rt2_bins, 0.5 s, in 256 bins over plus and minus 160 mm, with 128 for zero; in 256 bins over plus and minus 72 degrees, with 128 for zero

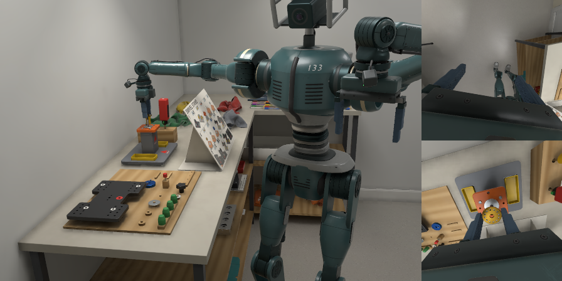R 73 -746 205, -1 0 -100, -90 -43 0, 41. L 476 325 392, 0 0 -100, 0 -100 0, 110. Base. Camera 1353 554 673, -76 -56 -32, -58 81 -4

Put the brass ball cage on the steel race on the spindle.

0 129 128 122 128 128 128 200 128 128 128 128 128 128 0 128 128 128
